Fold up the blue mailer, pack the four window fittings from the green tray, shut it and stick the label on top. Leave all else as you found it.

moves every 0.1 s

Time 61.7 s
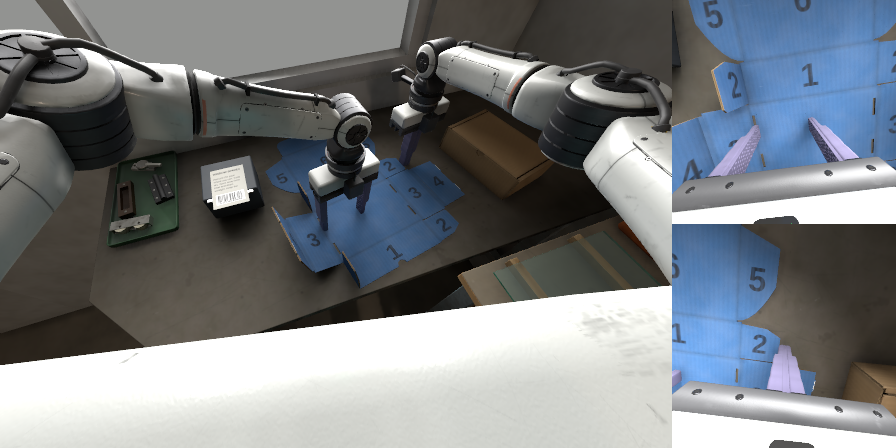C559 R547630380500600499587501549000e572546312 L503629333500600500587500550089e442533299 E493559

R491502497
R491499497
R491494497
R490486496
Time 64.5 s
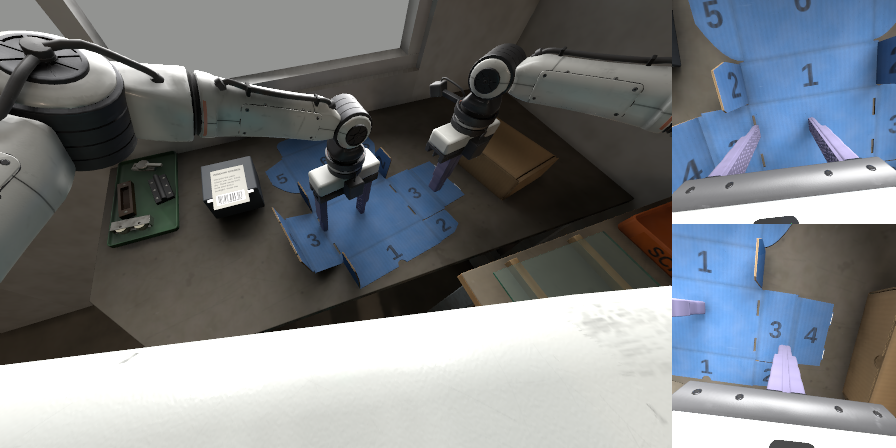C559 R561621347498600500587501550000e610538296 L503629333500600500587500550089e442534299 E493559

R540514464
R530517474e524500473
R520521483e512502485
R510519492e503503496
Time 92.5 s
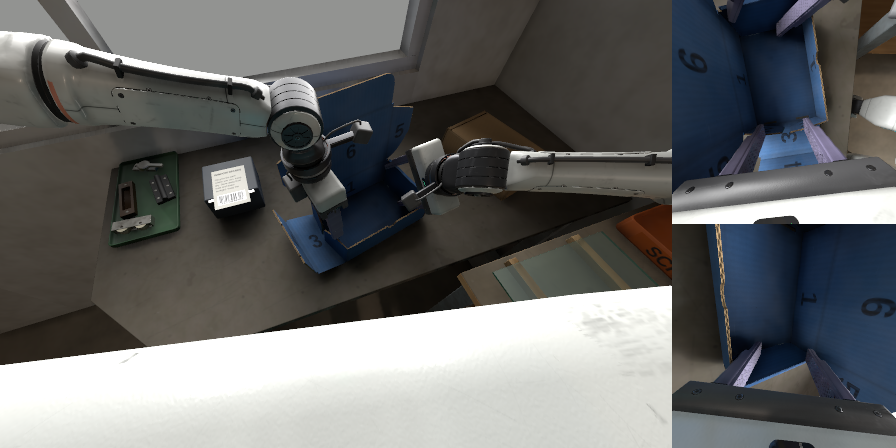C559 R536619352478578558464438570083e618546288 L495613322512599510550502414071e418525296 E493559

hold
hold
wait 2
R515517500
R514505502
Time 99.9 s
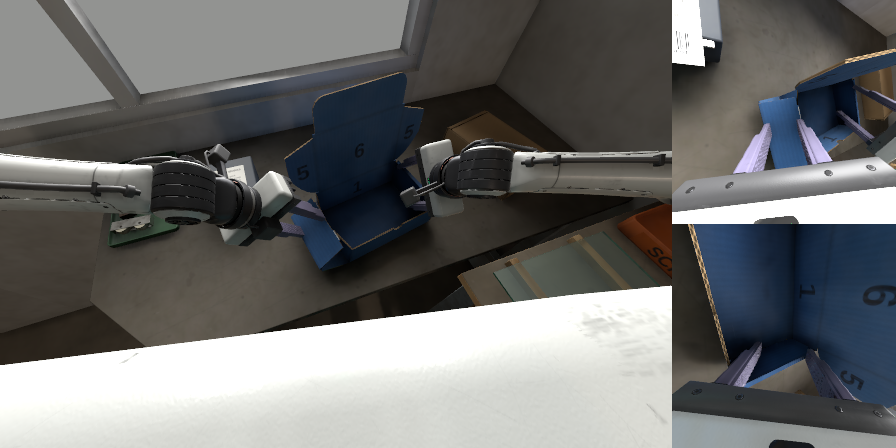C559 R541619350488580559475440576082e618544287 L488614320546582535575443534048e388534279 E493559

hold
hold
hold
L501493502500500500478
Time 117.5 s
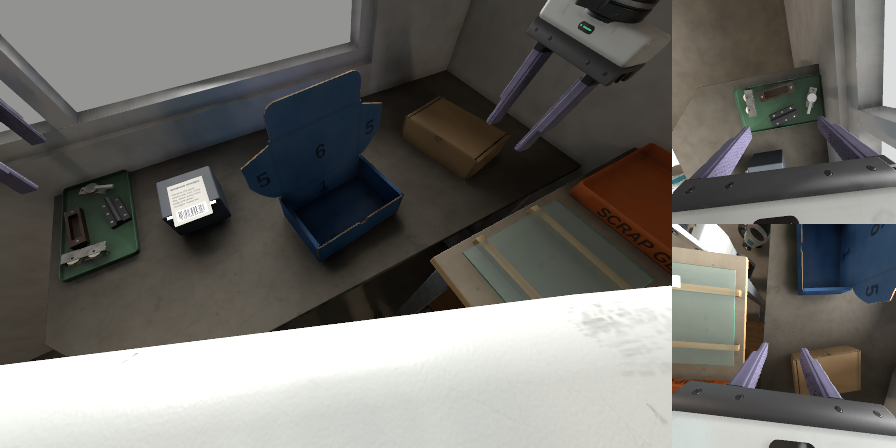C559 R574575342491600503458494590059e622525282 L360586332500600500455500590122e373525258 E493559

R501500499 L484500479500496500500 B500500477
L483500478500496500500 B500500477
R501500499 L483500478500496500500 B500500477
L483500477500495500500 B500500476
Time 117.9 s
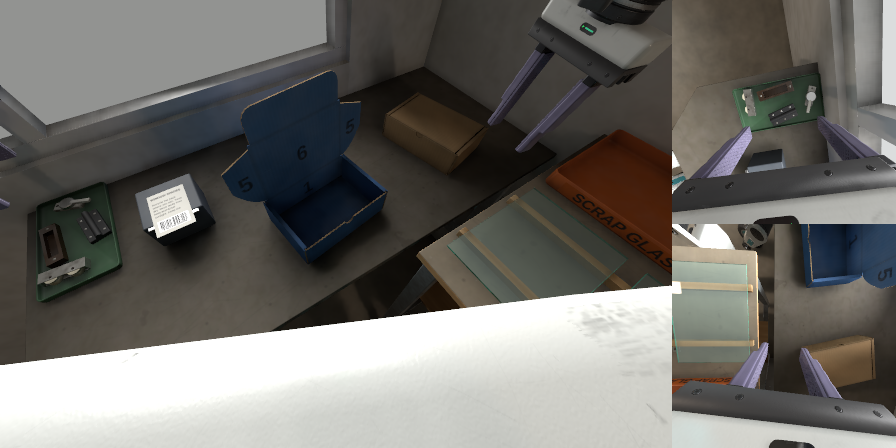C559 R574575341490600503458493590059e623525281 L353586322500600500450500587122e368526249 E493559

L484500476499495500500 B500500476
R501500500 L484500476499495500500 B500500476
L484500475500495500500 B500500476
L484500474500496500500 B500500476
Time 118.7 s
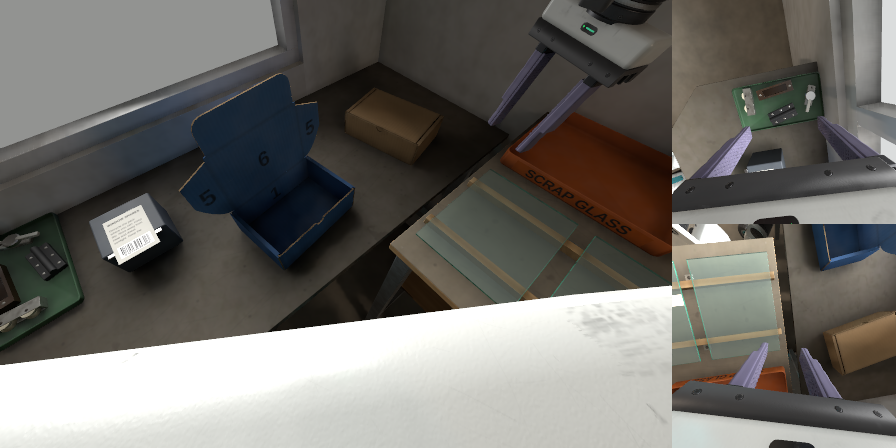C559 R574575341490599503458493590059e623525281 L339586300500600500438500578122e363529230 E493559

L487500475499496500500 B500500480
R499500501 L488501476500496500500 B500500480
R499500501 L489500477500496500500 B500500481
R498500501 L491500478500496500500 B500500482
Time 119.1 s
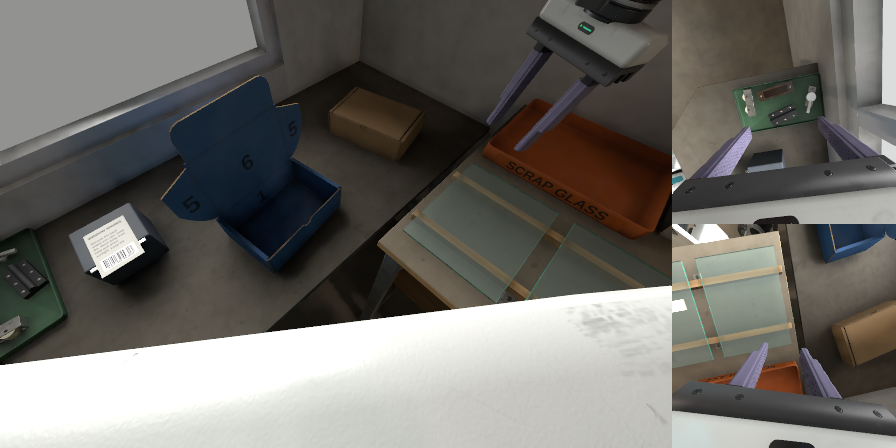C559 R574575342490600503458493590059e623525281 L334586289500600500433500574122e363531221 E493559

R497500501500499500500 L491500478500496500500 B500500484
R497500501 L491500479500496500500 B500500485
R497500502 L492500481500497500500 B500500486
R498500502 L493500483499497500500 B500500488
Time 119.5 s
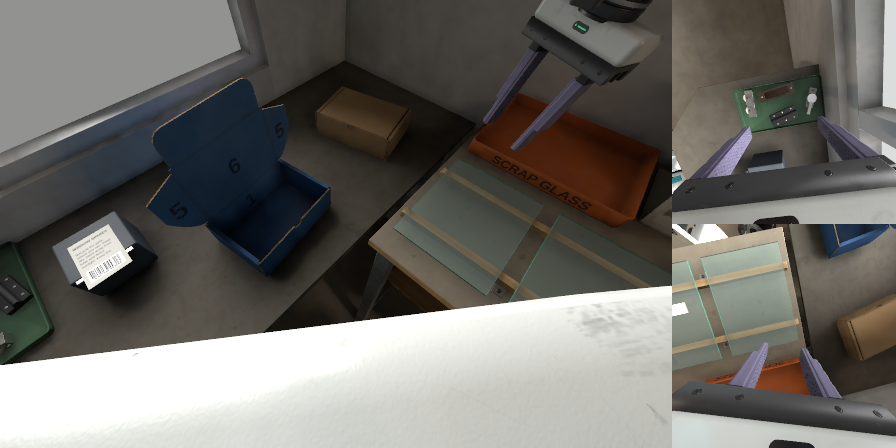C559 R572575342490599503457493590059e622525282 L331586280500600500429500571122e363533214 E493559

R498500502500499500500 L494500484499497500500 B500500490
R497500501 L495501485500498500500 B500500491
R496500501 L496501487500498500500 B500500492
R496500502501499500500 L496500490500498500500 B500500494
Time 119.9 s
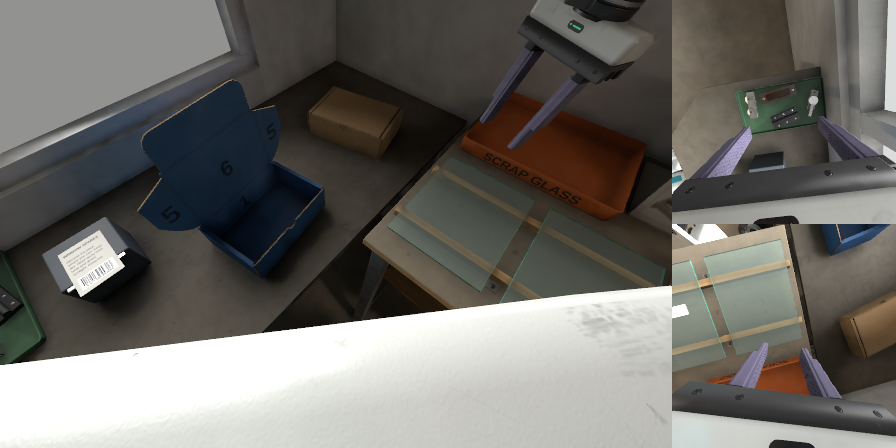C559 R571575343490599503456493590059e621525283 L329586274500600500427500568122e364534210 E493559

R497500502 L497500491 B500500496
R497500502500499500500 L497500492500499500500
R496500502 L498500494
R497500502 L498500496500499500500
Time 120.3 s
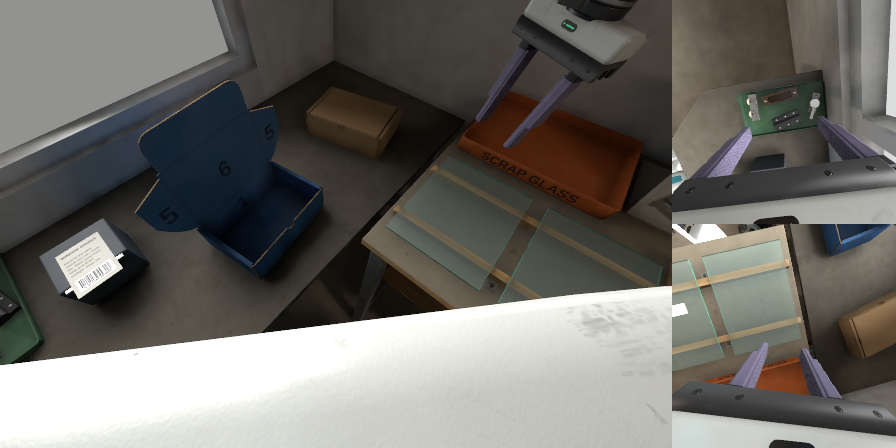C559 R570575344490599503455493589059e621525283 L328586271500600500426500567122e364535208 E493559

R498500501500499500500 L499500497
hold
hold
L500500500 E501500
E514497
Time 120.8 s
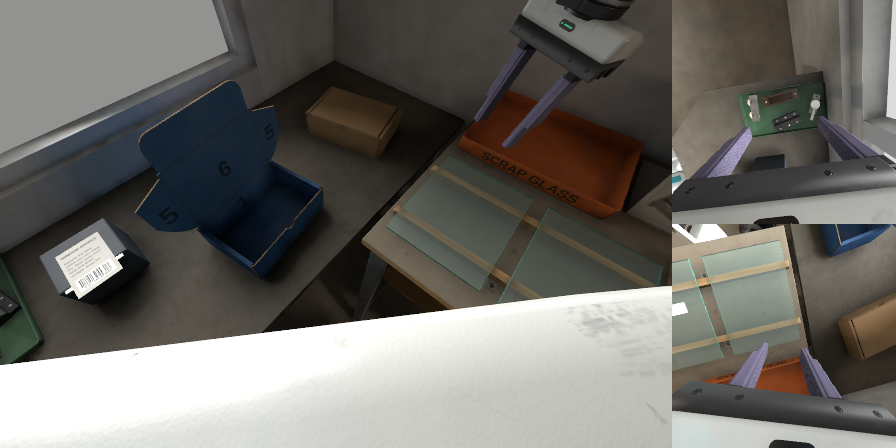C559 R569575344490599503454493589059e620525284 L327586271500600500425500567122e364535207 E493559

E540490
E569483
E584479
E577480
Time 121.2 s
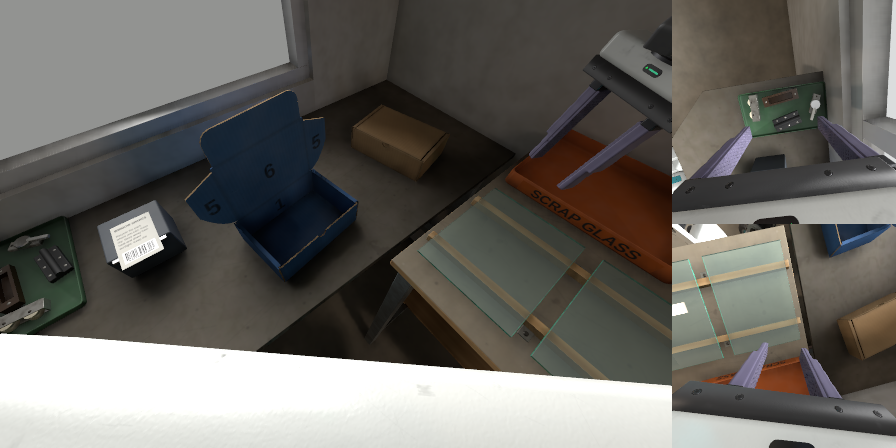C556 R593576324491599505476493597059e629526253 L341587309499600500443500582122e362536239 E507555

E551487
hold
hold
hold
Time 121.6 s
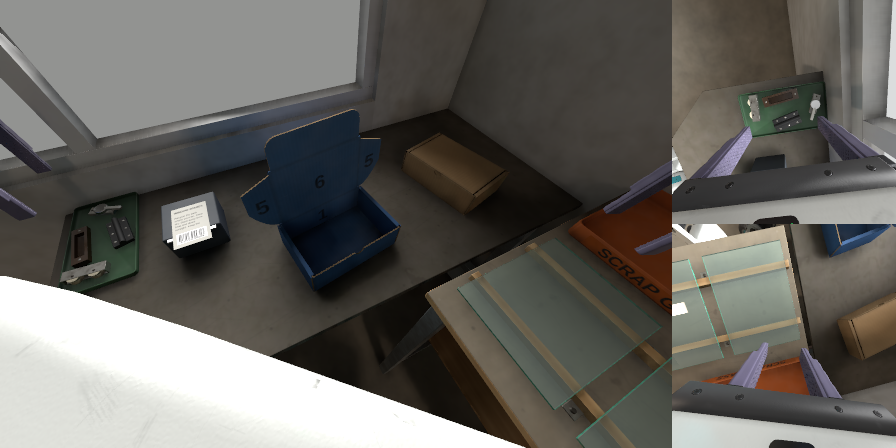C553 R608577305492599506494493600059e631526230 L357588335499600500458500591122e365536262 E517553

hold
hold
hold
L497507509500504500486
L494516520500509500460
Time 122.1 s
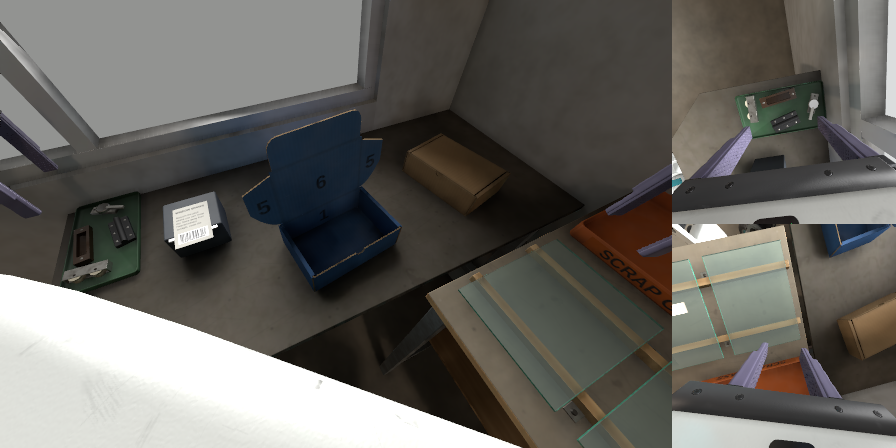C553 R608577305492599507494493600059e630526229 L356590339500600500463500593122e365536264 E517553

L491529533500515500460
L488539542500519500460
L489547539500518500500
L491550530501513500460
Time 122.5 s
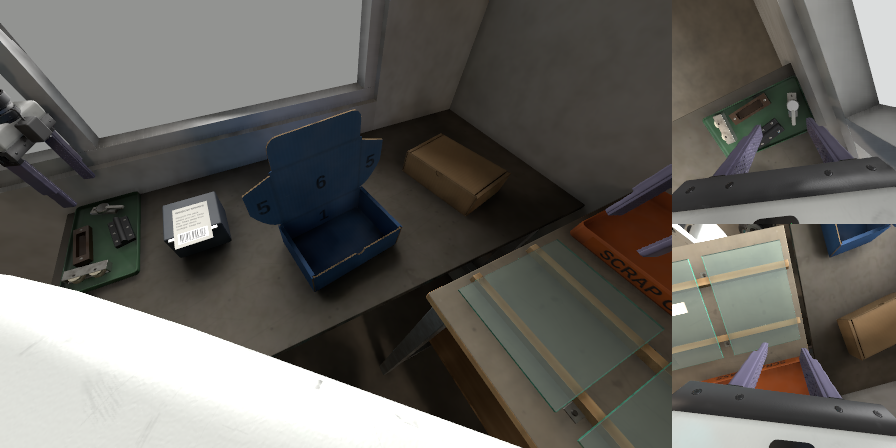C553 R608577305492599507494493600059e630526229 L352608354501600499487501599082e372535281 E517553

L494542516501507501466
L497530506
L499515502
L500504500
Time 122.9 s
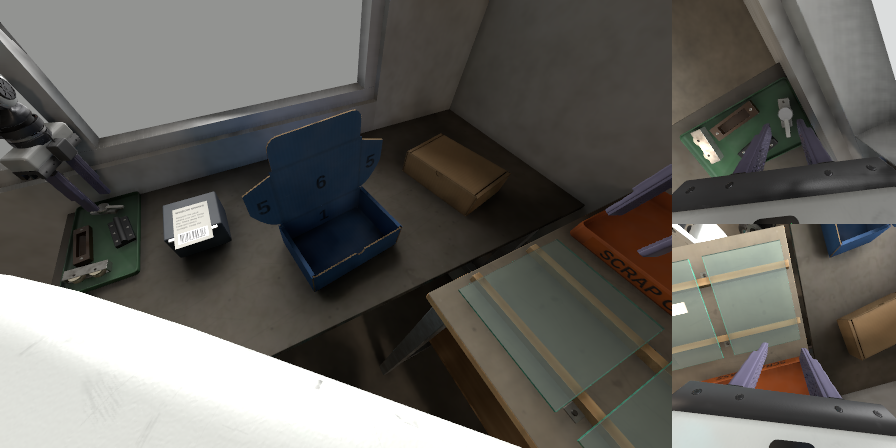C553 R608577305492599507494493600059e631526229 L351619357500600499491501600048e376538288 E517553

L501500500501500500500
hold
hold
hold
L500512501500493500500
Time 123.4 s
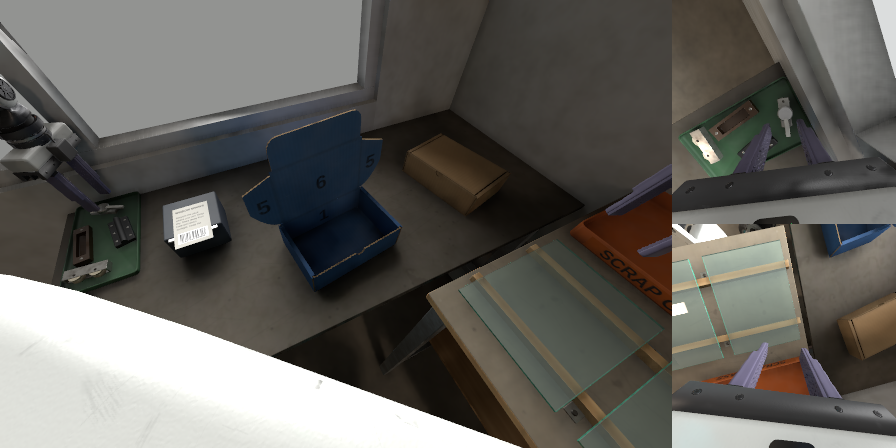C553 R608577305492599506494493600059e631526229 L351618357500600500491500600048e376538287 E517553

L500524503500487500500
L500525502500491500500
L501519501500497500500
L500511500
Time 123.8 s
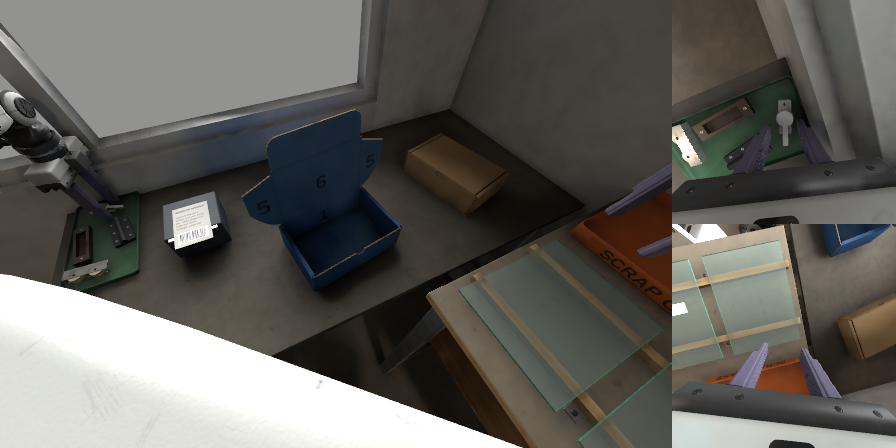C553 R608577305492599506494493600059e631526229 L351628358500600500479500598048e378541291 E517553

hold
hold
L500499500500500500460
L500499500500500500460
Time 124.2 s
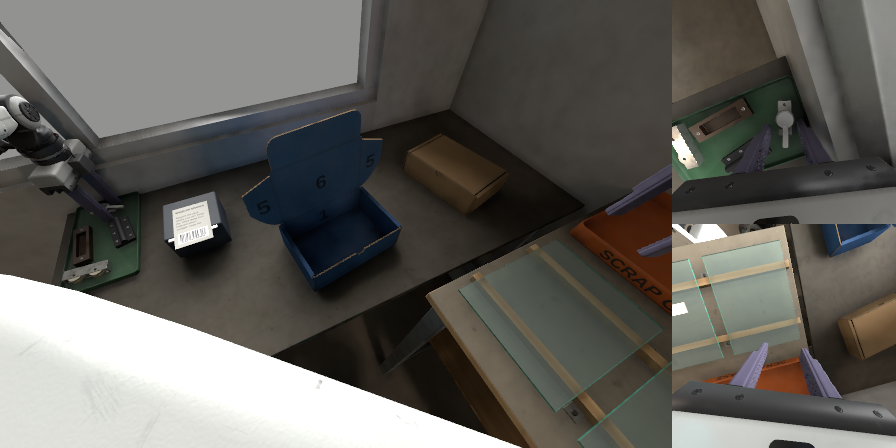C553 R608577305492599507494493600059e631526229 L351629358500600500479500598048e378542291 E517553

L500500500500500500460
hold
L500500500500500500472
hold
L500499500
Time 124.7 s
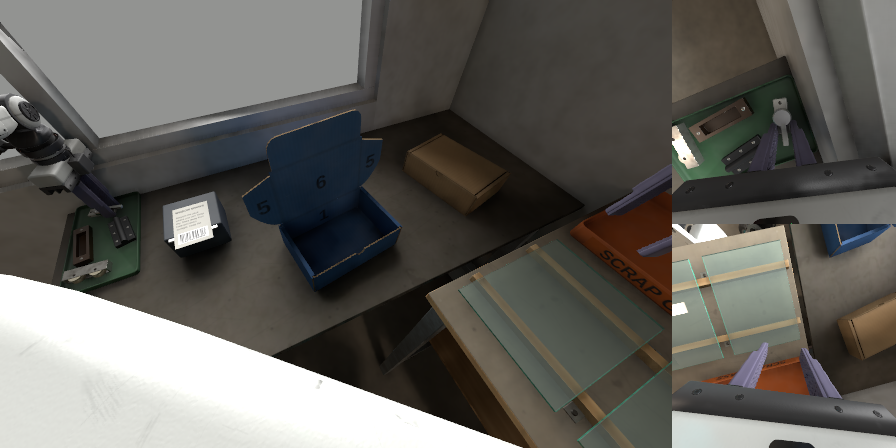C553 R608577305492599506494493600059e631526229 L351629358500600500479500598023e378542291 E517553

L500493500
L500485500
L500473500
L500462500
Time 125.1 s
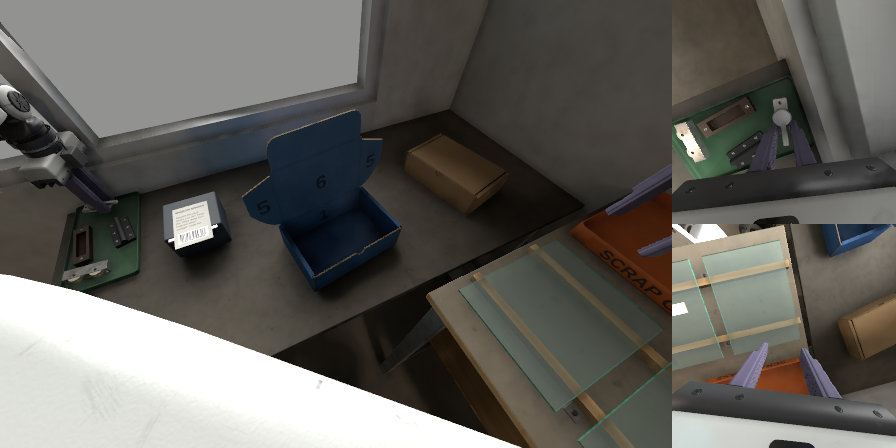C553 R608577305492599506494493600059e631526229 L351622358500600500479500598023e377539289 E517553

L500460500
L500465500e497488497
L500479500
hold
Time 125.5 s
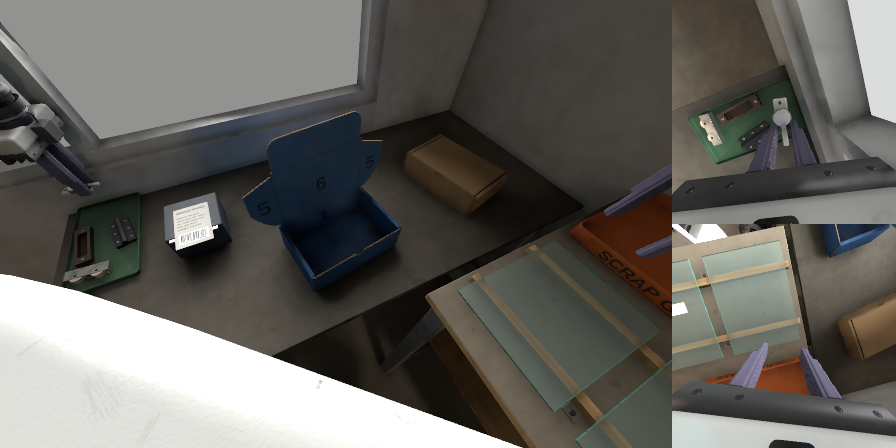C553 R608578305492599507494493600059e630527229 L351609358500600500479500598023e375536287 E517553

hold
hold
L510497495500502500500
L521493491500505500500
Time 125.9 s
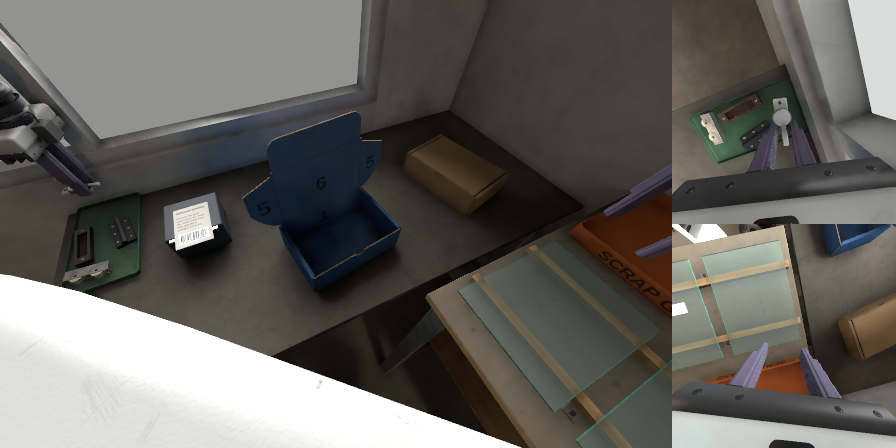C553 R608578305492599506494493600059e631527229 L353608357500600500480500598023e375536285 E517553

L535491484500509500500
L548492478500512499500
L556494475500513499500
L560497474499514499500
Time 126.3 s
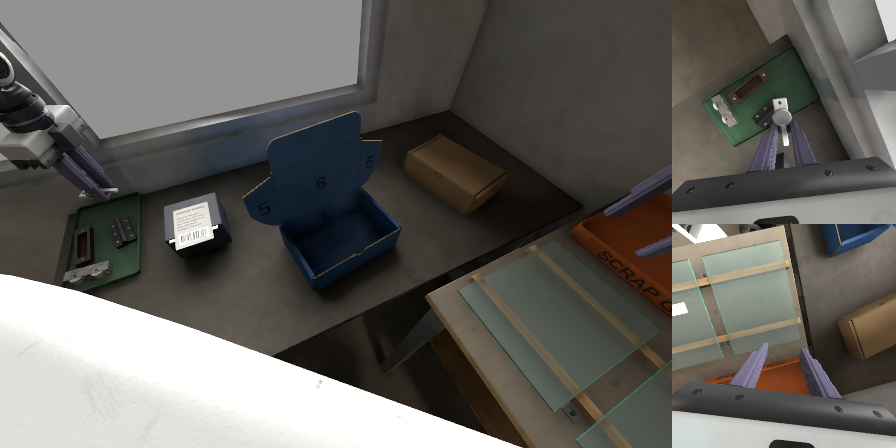C553 R608578305492599506494493600059e631527229 L372605349499600501496499600023e368535273 E517553

L561500473499514499500e495504486
L561500473499514499500e497504492
L561500473499514499500e499501498
L561500473499515499500e501499504
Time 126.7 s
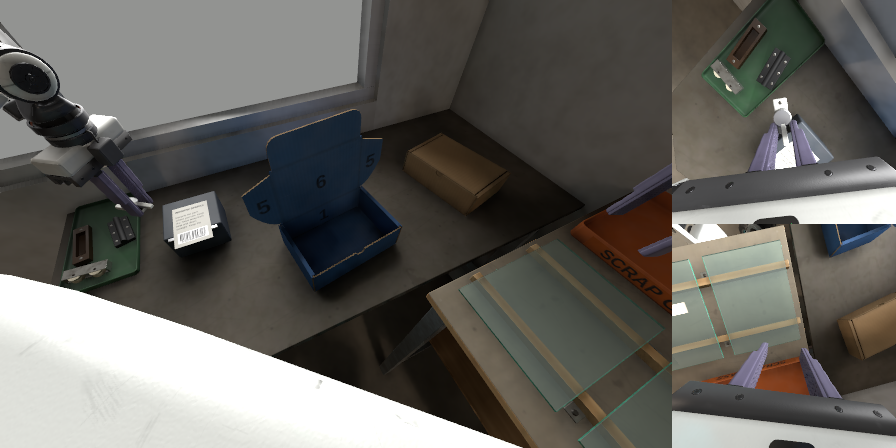C553 R608577305492599506494493600059e631526229 L399604337499600501518499598023e367535269 E517553

L561500473499515499500
L561500473499515499500
L561501473499514499500
Re499500500 L562501474499514499500e513495530
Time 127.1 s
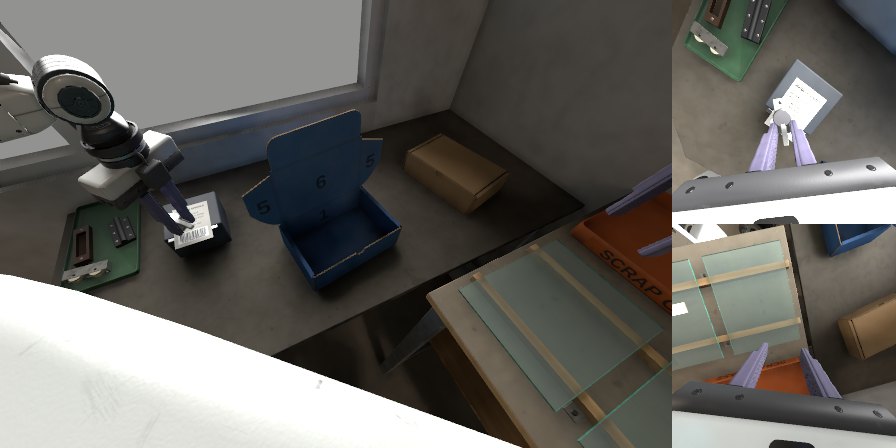C553 R608577305492599506494493600059e630526229 L425604326499600501539499592023e369535275 E517553

L562500475499516499500
L561499476499517499500
L562501477499521499500
L563500481499525499500e544492550
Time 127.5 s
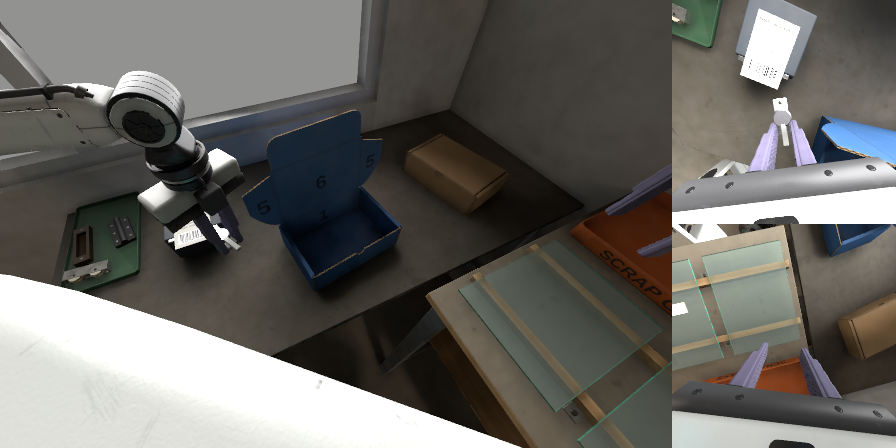C553 R608577305492599506494493600059e631526229 L452604315499600501563500578023e380533294 E517553

L562500488499526499500
L560500498500523499500
L556501515500514499500
L551502531
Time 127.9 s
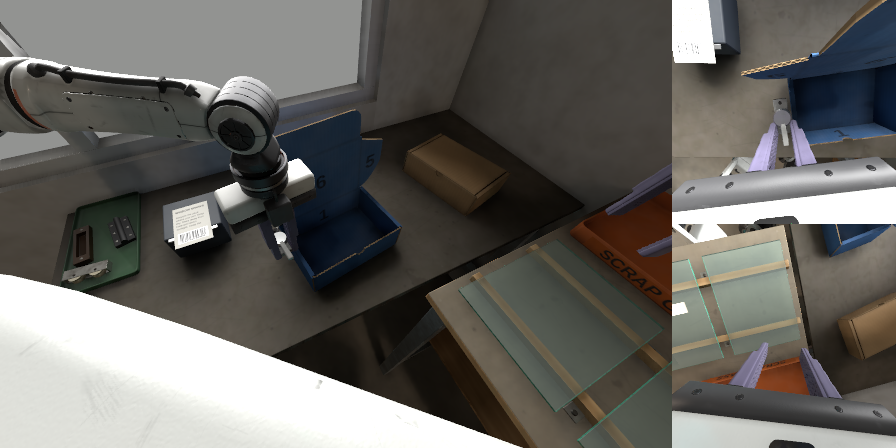C553 R608577305492599506494493600059e630526229 L478604315499600500584500554023e404531313 E517553

L549503541e549500521
L548502545e550500517
L547502547e550501513
L545505545e548504509
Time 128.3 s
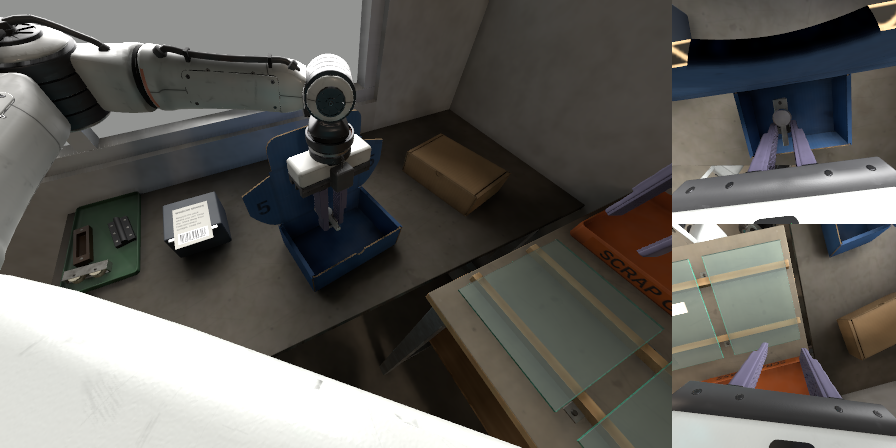C553 R608577305492599506494493600059e630526229 L499605333499600499584501554023e426531321 E517553

L537512538e541507505
L527521528
L514532517
L504539508
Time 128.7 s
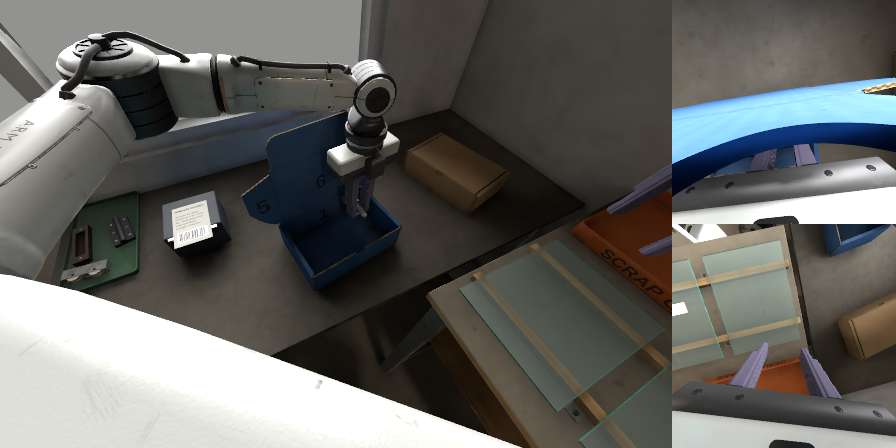C553 R608577305492599507494493600059e630526229 L512614345500600499584501554023e441536322 E517553

L500537504
L499530502
L499520501
L499512501500500500510
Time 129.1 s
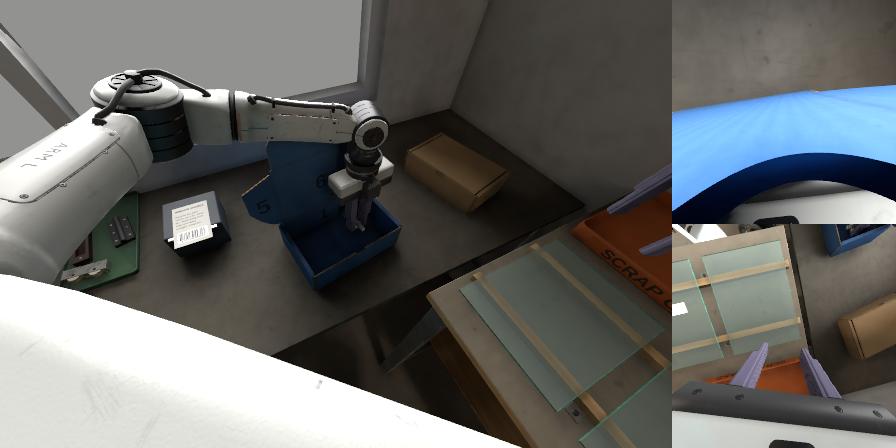C553 R608577305492599507494493600059e630526229 L512627345500600500584500554023e442543322 E517553

L500505501500500500508
L500501500
hold
hold
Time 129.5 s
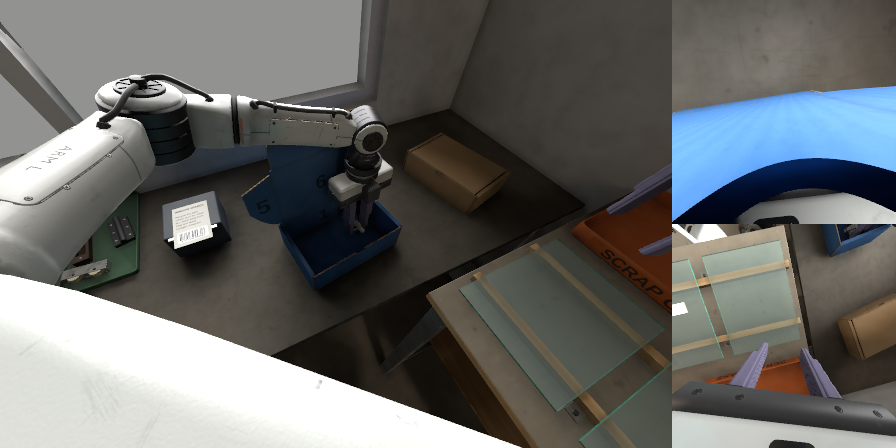C553 R608577305492599506494493600059e630526229 L512629345500600500584500554031e443544322 E517553

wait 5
L499500500
hold
hold
hold
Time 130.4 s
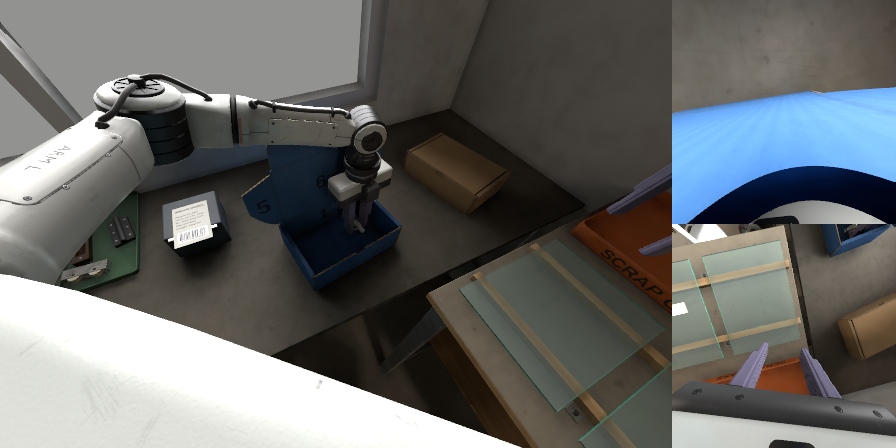C553 R608577305492599506494493600059e630526229 L512629345500600500584500554031e442544322 E517553

L500489500
L500476499e496484501
L498461498
L494453494
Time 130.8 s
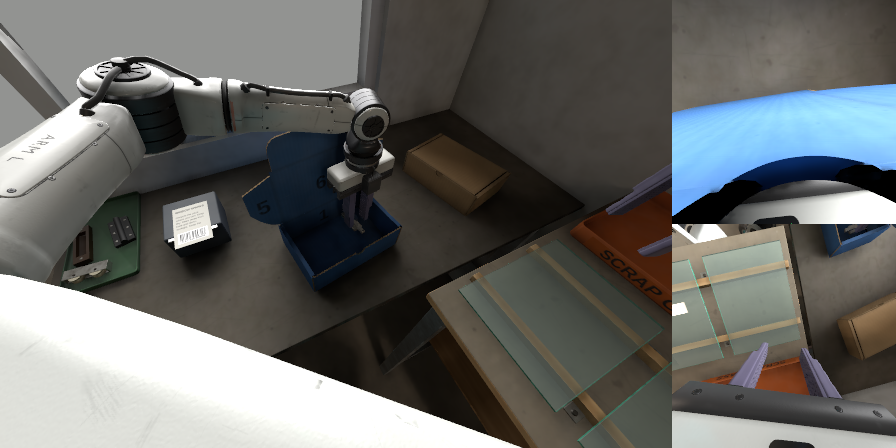C553 R608577305492599507494493600059e630526229 L511619345500600500584500554031e441539322 E517553

L484458485
L472471474
L461485463e457488494
L454494456e452493490
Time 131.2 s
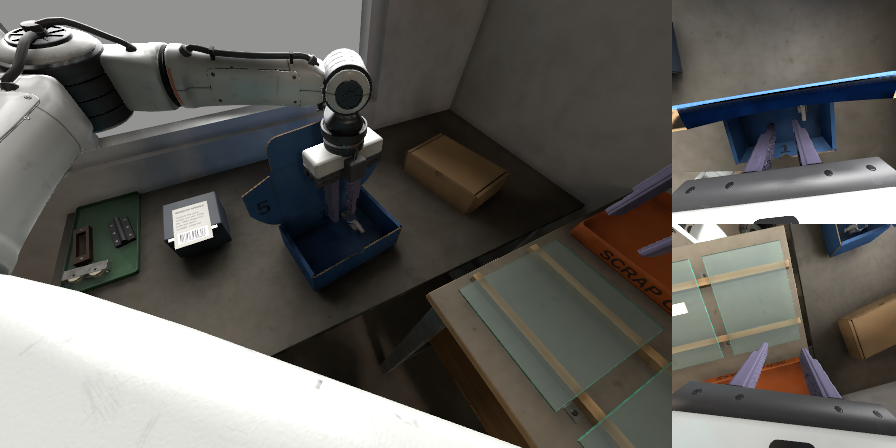C553 R608577305492599506494493600059e630526229 L500605334500600501584499554031e426531321 E517553

L451498453e450498486
L451499454e451499482
L449499461499499501500e449499477
L446500470499496501503e449503471
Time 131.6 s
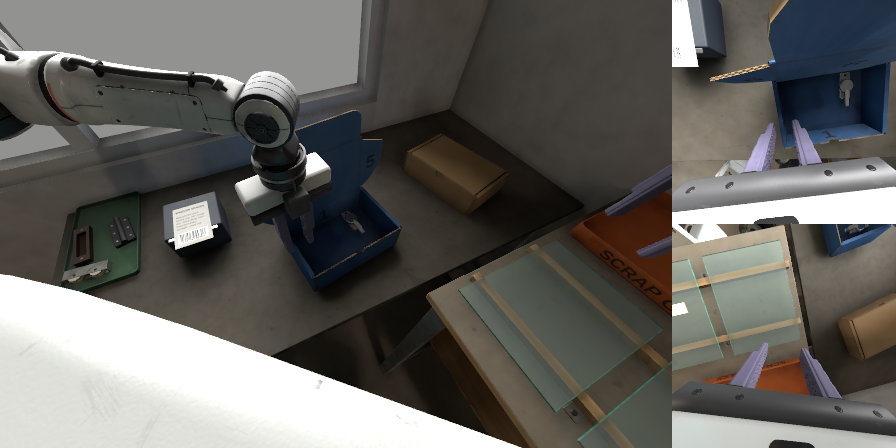C553 R608577305492599506494493600059e630526229 L478604316501600501584499554031e403530313 E517553

L443500487498489501500e447503464
L439501502498482501505
L437501513499479500500
L436502517499478500503
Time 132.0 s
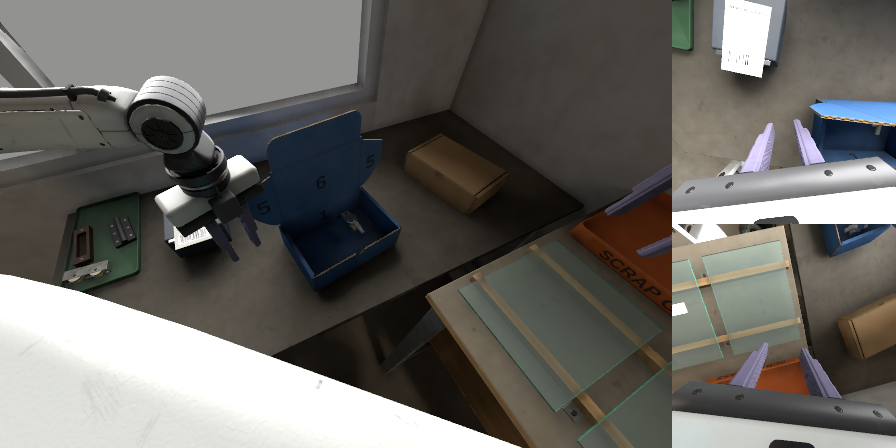C553 R608577305492599507494493600059e631526229 L452604315501600500569499572036e380533293 E517553

L435501519499478501500
L435501519500479501500
L435501516500479501500
L435501511500478501505
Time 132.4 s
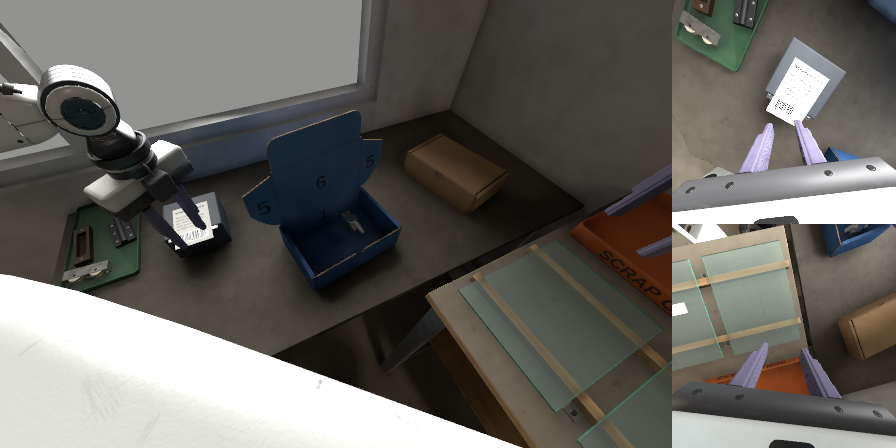C553 R608577305492599507494493600059e631526229 L424605322501600500542500591039e368535272 E517553

L436501503500477502500e489506459
L436501494500475502503e490508455
L435501487500474501500e493509454
L436501484500474501503
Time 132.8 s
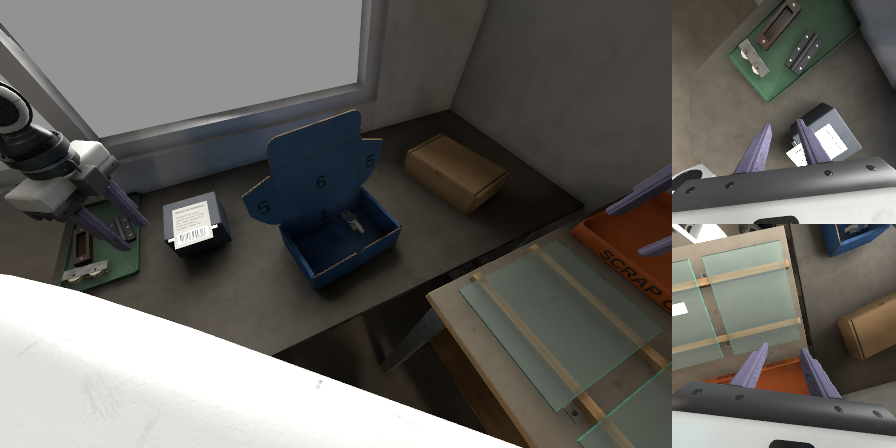C553 R608577305492599507494493600059e630526229 L395605320501600500505500600047e363538252 E517553

L437502483500475501500
L440505484500476501500
L453516488500481501500e501503479
L468527492500488501500e501504490
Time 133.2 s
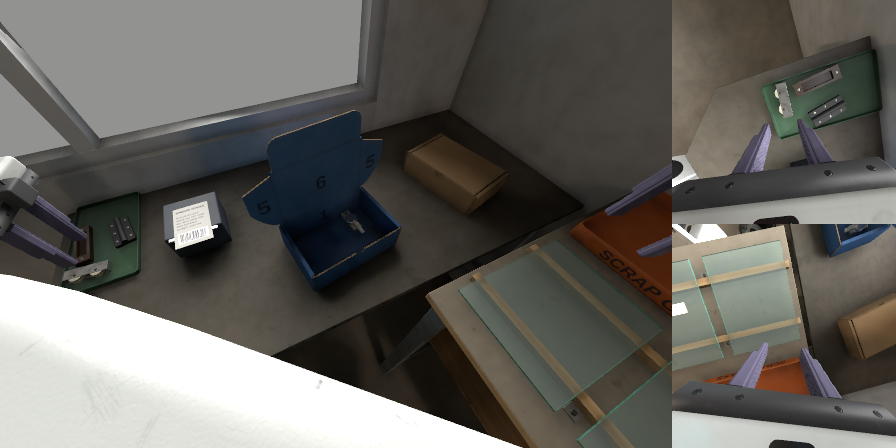C553 R608577305492599507494493600059e631526229 L370608313501600500470500595050e363540239 E517553

L483529497500494501500e500501497
L494524499e500500501
L499514500
hold
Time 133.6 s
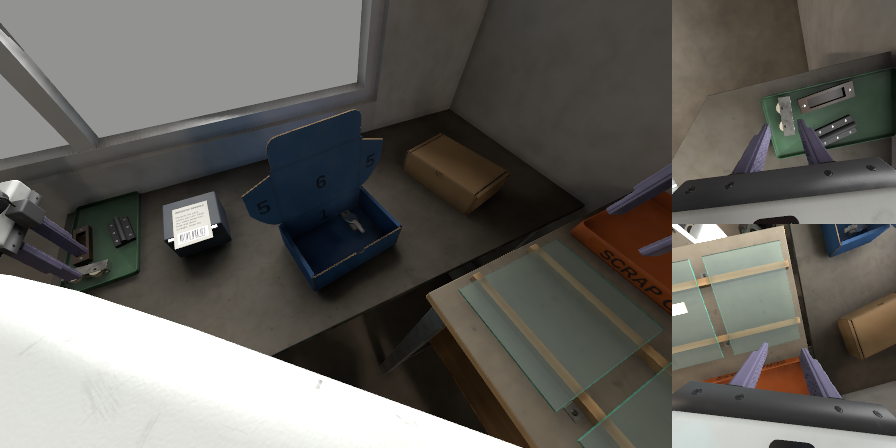C553 R608577305492599507494493600059e630526229 L366618312500600500465500594050e363540238 E517553

hold
L501499500
hold
hold
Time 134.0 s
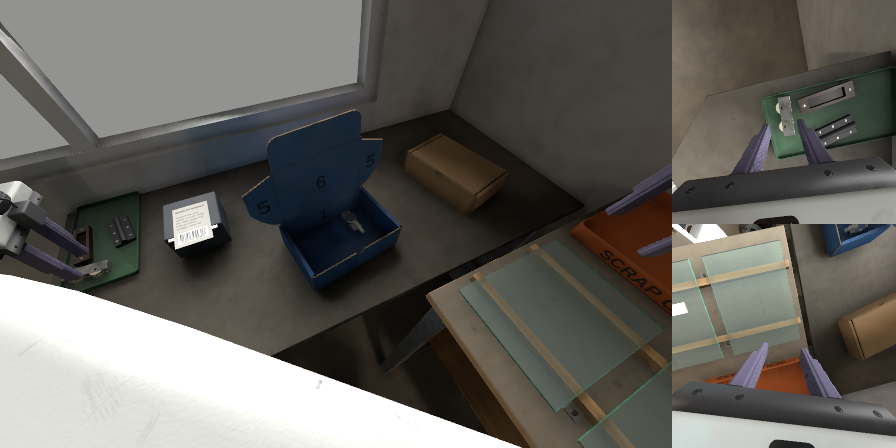C553 R608577305492599506494493600059e631526229 L366618312500600500465500594050e363540238 E517553

L501512503500499500497
L501524505
L500525503
L500519501
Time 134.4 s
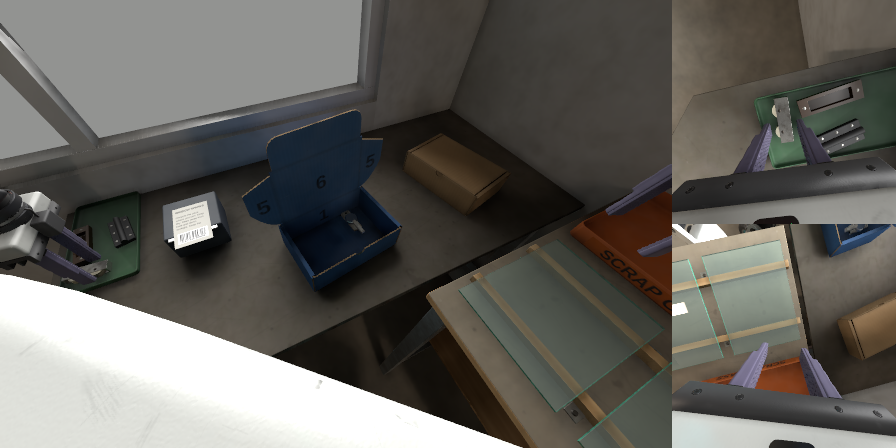C553 R608577305492599506494493600059e631526229 L366627313500600500464500593047e363540241 E517553

L500510500
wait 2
L500500500500500500460
L500500500500500500460
L500500500500500500460
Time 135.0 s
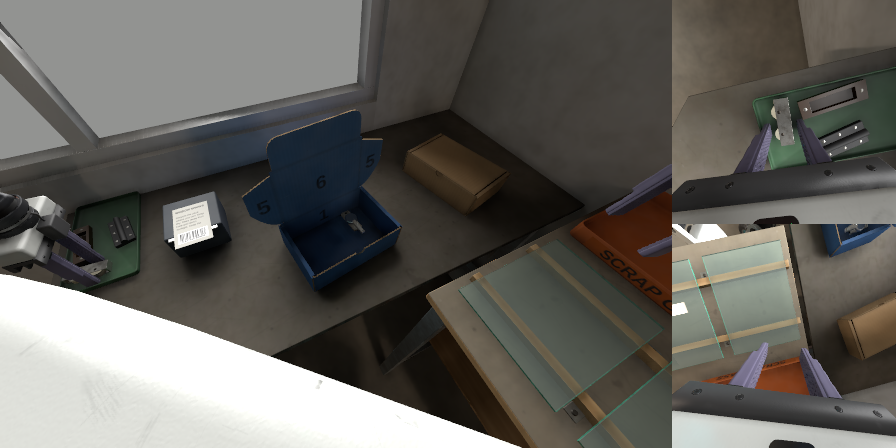C553 R608577305492599506494493600059e631526229 L366629314500600500465500594047e363540242 E517553

hold
L500500500500500500461
hold
L500499500
L500494500
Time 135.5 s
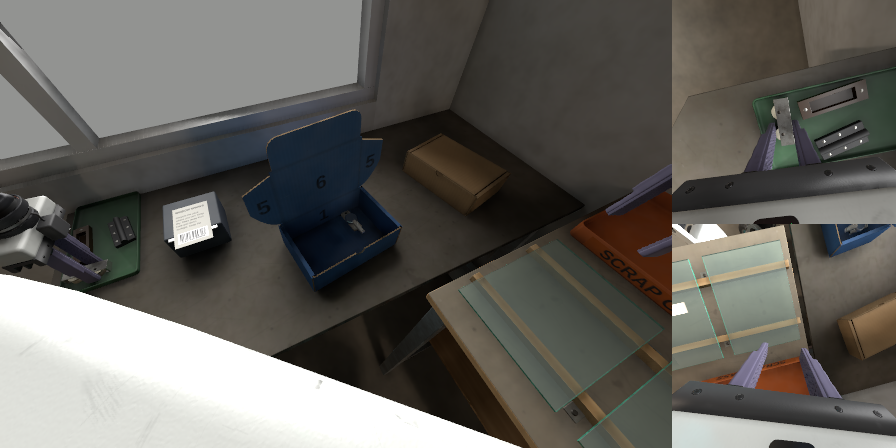C553 R608577305492599506494493600059e631526229 L366629314500600500465500594030e363540242 E517553

L500485500
L501472500e501504493
L501462500
L500461500
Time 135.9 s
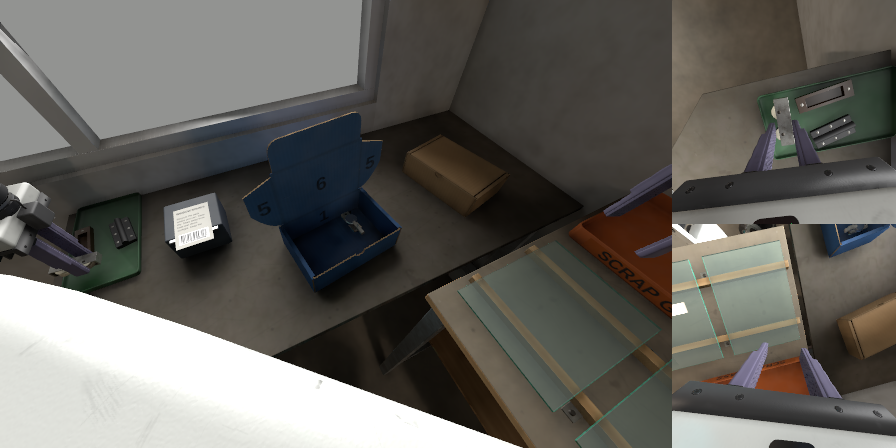C553 R608578305492599507494493600059e631527229 L366618314500600500464500593030e363542239 E517553

L500466499
L500479500
hold
hold
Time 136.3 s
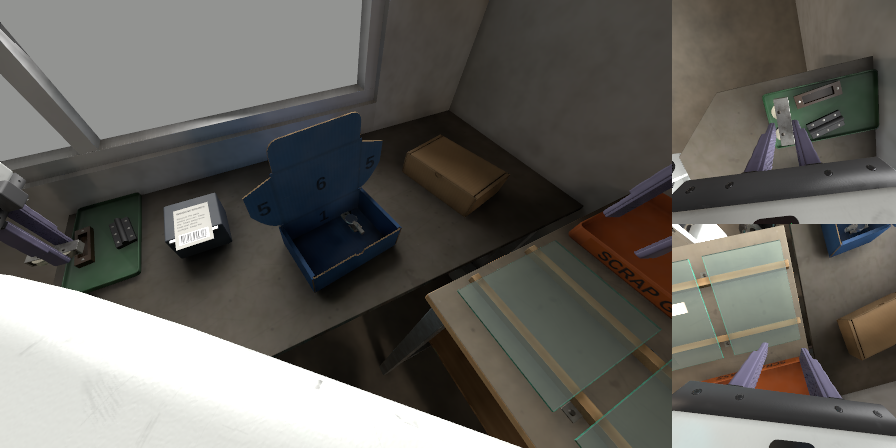C553 R608578305492599506494493600059e631527229 L366609313500600500465500594030e363541238 E517553

hold
L510497500500504500500
L522494500500508500500
L537491502500514500500
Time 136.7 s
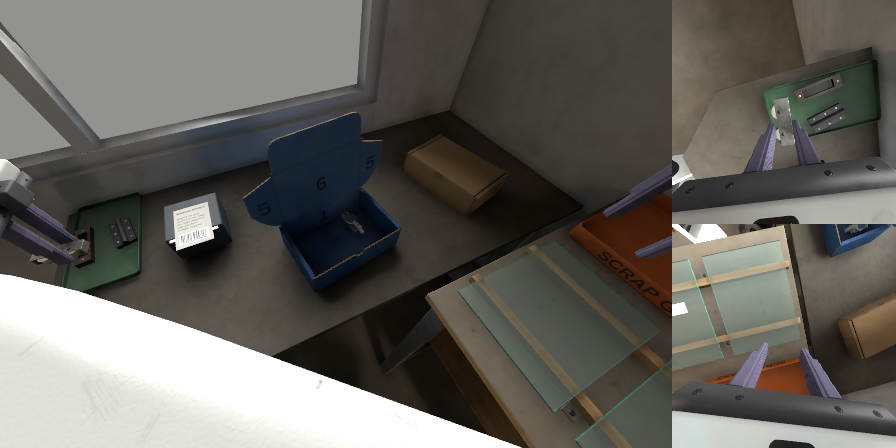C553 R608578305492599506494493600059e631527229 L371608314500600500470500595030e363540239 E517553

L550491506500519500500
L557494512500522500500e500498529
L560498517500524499500e501498538
L560499519500525499500
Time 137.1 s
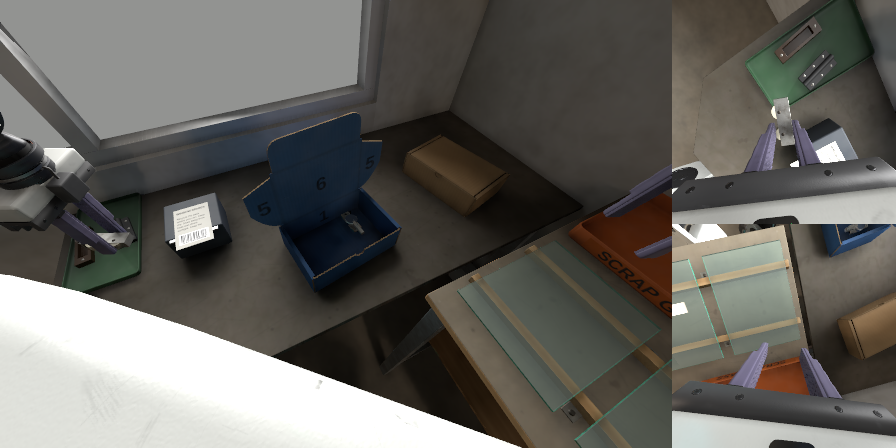C553 R608578305492599506494493600059e631527229 L394605319499600500502500600030e363539250 E517553

L560500517499524499500
L560500510500523499500
L561500501500522499500
L561499492500521499500
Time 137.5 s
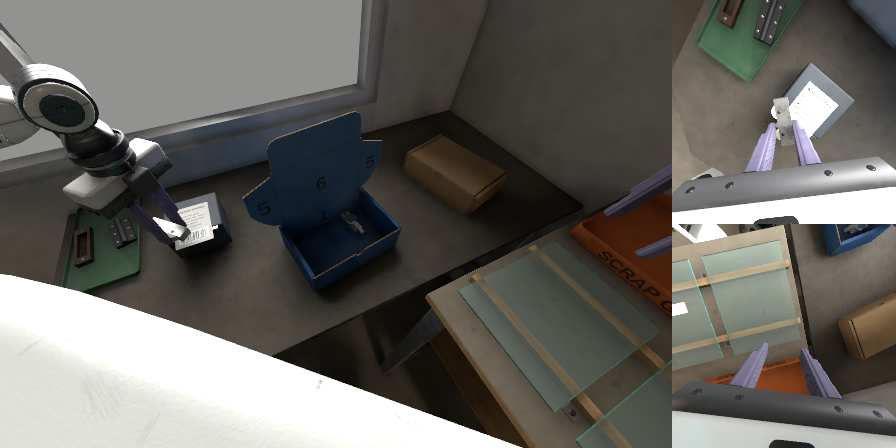C553 R608578305492599506494493600059e631527229 L421605323499600500538501593030e368536271 E517553

L560499486500521499500
L560500483500521499500e523492541
L561500482500520499500e530490546
L561499482500520499500e535491547
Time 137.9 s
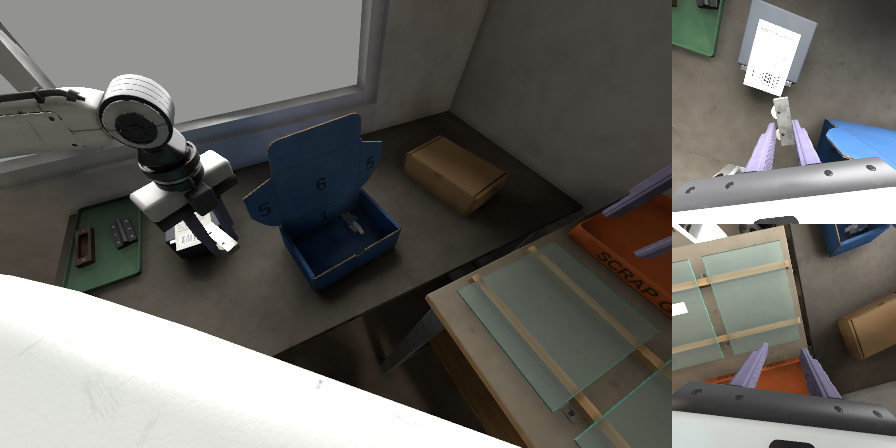C553 R608578305492599507494493600059e631527229 L448605316499600500565500576030e378533291 E517553

L560500484500520499500e544494547
L558500492500518499500e550494544
L555501503500514499500
L551502520500508499500
